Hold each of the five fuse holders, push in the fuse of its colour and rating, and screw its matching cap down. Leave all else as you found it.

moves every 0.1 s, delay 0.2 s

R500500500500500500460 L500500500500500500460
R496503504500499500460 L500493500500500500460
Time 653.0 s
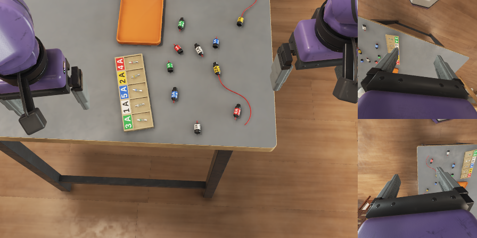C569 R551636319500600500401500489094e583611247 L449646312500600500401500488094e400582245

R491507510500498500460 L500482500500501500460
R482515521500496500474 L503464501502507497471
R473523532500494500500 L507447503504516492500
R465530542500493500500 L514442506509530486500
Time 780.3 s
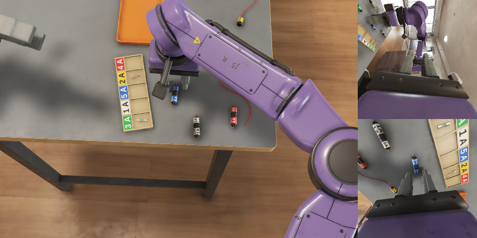C569 R499685343501600501400501509028e556625281 L444632335594504467496402479027e376650273

R505470563513503498500 L508509493434501527500
R506482573515503498500 L508509493431501529500e501494501
R507494576515503498500 L508510493431501531500
R507504574515503498500 L508510493431501532500
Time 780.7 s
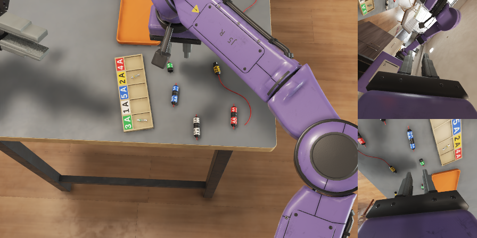C569 R500673358502599511401500511028e550620283 L446635333593504463521412543027e376647273

R506511563514503498500 L508509493431501533500
R505515548511502498500 L508509493432501533500
R503517531508502499500 L508509493432500534500
R502519519 L508509492433500535500
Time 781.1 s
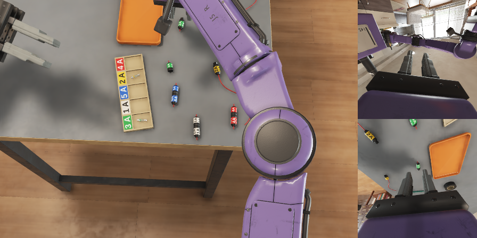C569 R502674380504597525401500515028e535624288 L449638331591506458542476587027e377644273

R501518510 L508509492433500536500
R500512505502500500500 L508509492434500537500
L508509493434499538500
L508508493435499539500
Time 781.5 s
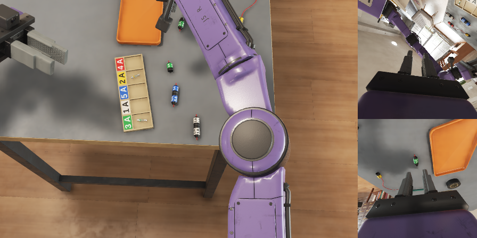C569 R502679386505595530401500516028e528630290 L451641329588507453536555575027e379641274

L509509492436499540500
L508509493436499541500e511497502
L508509493436498541500
L508509493437498542500
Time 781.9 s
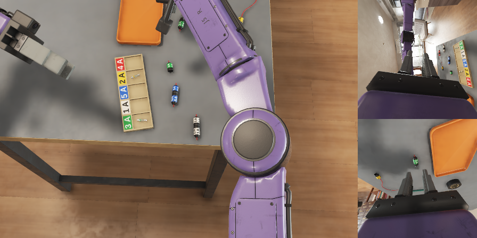C569 R502680386505595531401500516028e528630290 L453643327586508449506596526027e381638274

L508509493437497543500
L509509492438497544500
L509509493439497545500
L508509493439497546500
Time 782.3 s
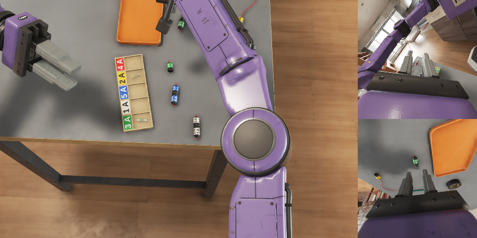C569 R502680386505595531401500516028e528630290 L456646324582510444459577452027e384637275

R500500500 L508509493442497544500
L507508493447497542500
L506507494456497535500
L504505496467498527500
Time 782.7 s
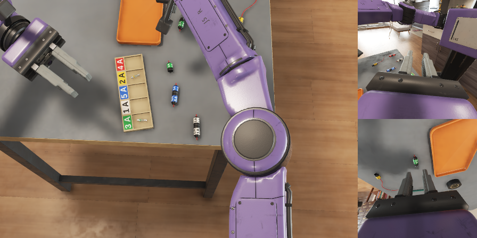C569 R502680386505595531401500516028e528630290 L459649322579511440439507421027e388636276

L503503498478499518500
hold
L501501499
hold
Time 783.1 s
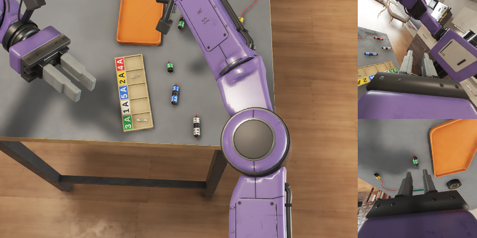C569 R502680386505595531401500516028e528630290 L460651321577511437445461426027e390636276

hold
hold
hold
hold
hold
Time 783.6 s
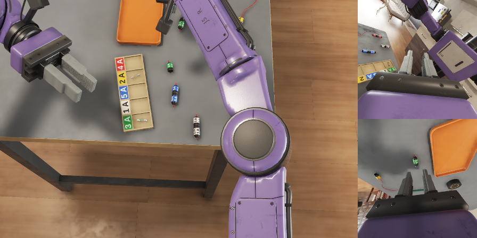C569 R502680386505595531401500516028e528630290 L461651321577511437446459427027e391636276

R500504500500500500493
R500508500500501500500
R500514500
R500516500
R500517500
R500516500
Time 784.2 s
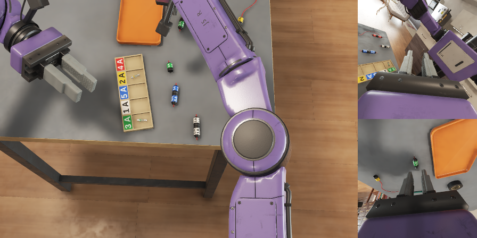C569 R502682386505595531401500517023e528631291 L461651321577511437446459427027e391636276

R500513500
R500511500
hold
hold
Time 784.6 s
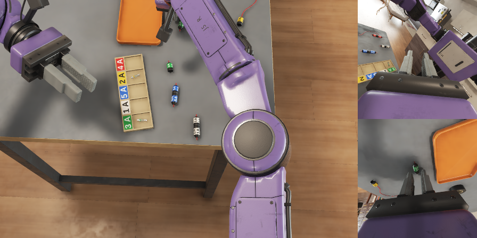C569 R502688386505595531401500517021e529633291 L461651321577511437446459427027e391636276

hold
hold
R500500500500500500479
hold
hold
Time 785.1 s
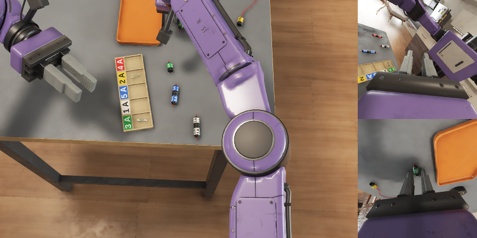C569 R502689386505595531401500517021e529634291 L461651321577511437446459427027e391636276

hold
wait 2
R500489499501500500500
R499478497502500501500
R497463490505498504500
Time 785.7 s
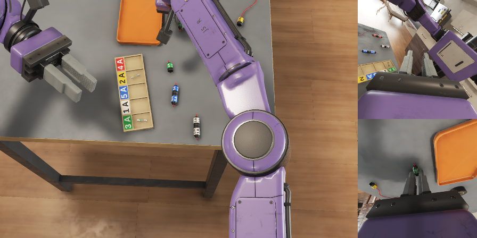C569 R502689386505595531401500517012e529634291 L461651321577511437446459427027e391636276

R494455480508495508500
R490450468514491513500
R486451457518488517500
R482452447523485521500e590502457
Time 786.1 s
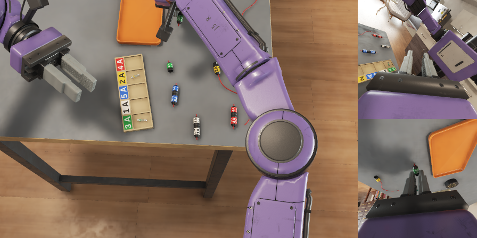C569 R501678383500593537401495514012e537629289 L460651321577511437446459427027e391636276

R478454440527483523500
R475456436530483525500
R473458434532483526500
R471461433532483526500
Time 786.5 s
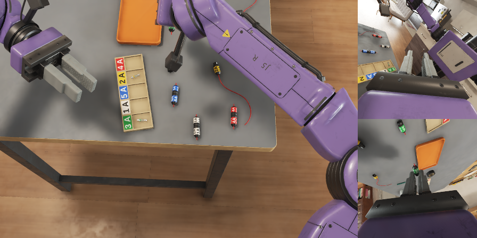C569 R496664368475579557404473495012e564626277 L461651321577511437446459427027e391636276

R470464434533483525500
R469468438532484524500
R469473442531486522500
R470478449527487520500
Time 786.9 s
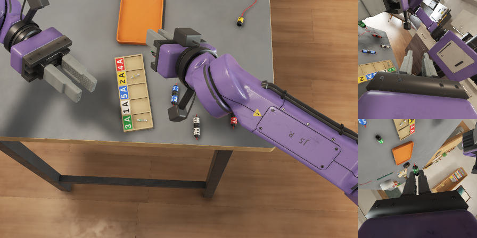C569 R488651348447545572417455466012e583634260 L461651321577511437446459427027e391636276

R472483457524489517500
R474487464521491515500
R474490469519492513500
R471492474517493512500
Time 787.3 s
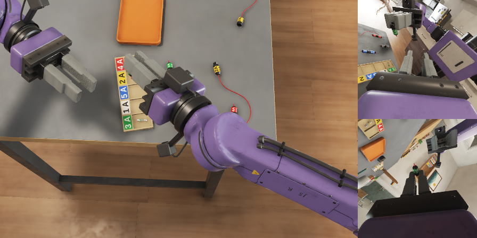C569 R479644332432510572433453443012e589641251 L461651321577511437446459427027e391636276

R468495479516494511500e489531517
R468498488513496509500e483532523
R470502496509497507500
R476504502
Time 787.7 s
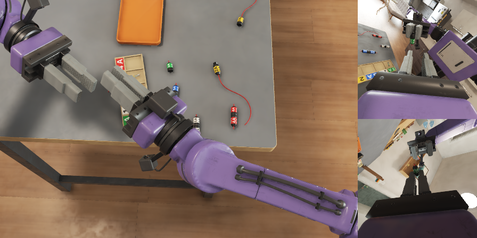C569 R471642325427491568442456431012e588648253 L461651321577511437446459427027e391636276

R482505504
R488504504501500501500
R492503503
hold
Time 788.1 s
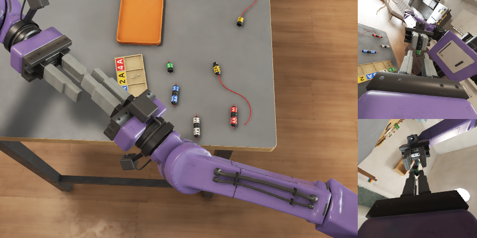C569 R462643324426481565446458427012e582656260 L461651321577511437446459427027e391636276

hold
hold
L500500500500500500473
hold
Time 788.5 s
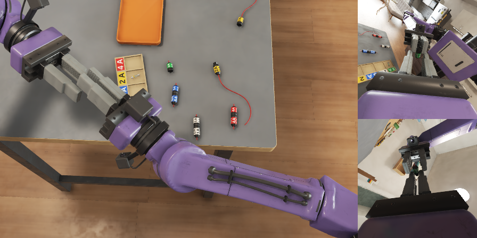C569 R461644325426480565447458426012e580658262 L461651321577511437446459427027e391636276

hold
hold
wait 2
R500500500500500500510
hold
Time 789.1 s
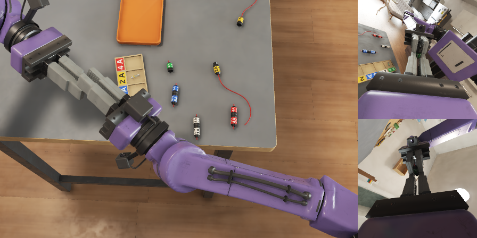C569 R461644325426480565447458426012e580658262 L461651321577511437446459427011e391636276

hold
hold
R503499498500500500507
R511496494499499500500
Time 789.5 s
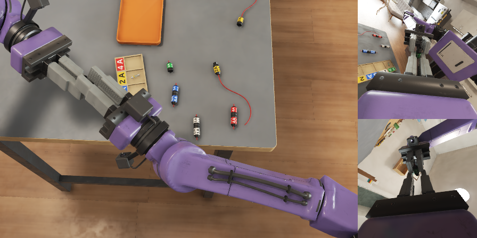C569 R461644325426480565447458426022e580658262 L461651321577511437446459427011e391636276

R521494490494497502500
R532495486483492507500
R535500485470487512500
R533508488456483517500
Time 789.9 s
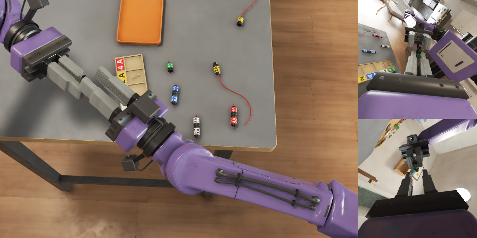C569 R464643323425482564448456427029e583656259 L460651321577511437446459427011e391636276

R525514492450482518500
R517514495455485515500
R511512498463489512500
R507510499470492509500
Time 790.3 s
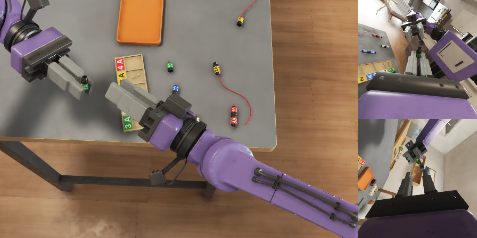C569 R474645320417495556469420448029e591649246 L461651321577511437446459427011e391636276

R506510500472494507500
R506511500472494506500
R506514501467494506500
R506518501460494507500e498482504 Le501500500
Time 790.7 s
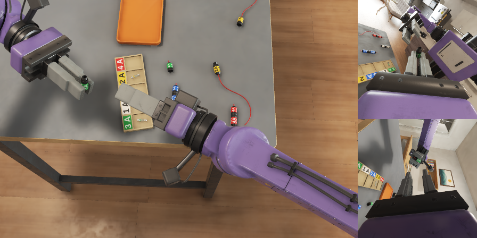C569 R477648319412505548482404477029e592643243 L461651321577511437446459427011e391636276

R506522502451495507500
R506525503444496506500
R506528504438499504500
R506531504434501502500
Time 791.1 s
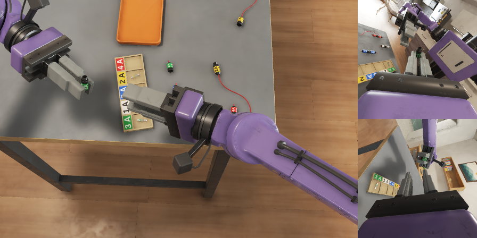C569 R478654320409517537490402519029e592638244 L461651321577511437446459427011e391636276

R505534504432504499500
R504536504432507496500
R503537505437509493500e473468532
R502537504444509492500
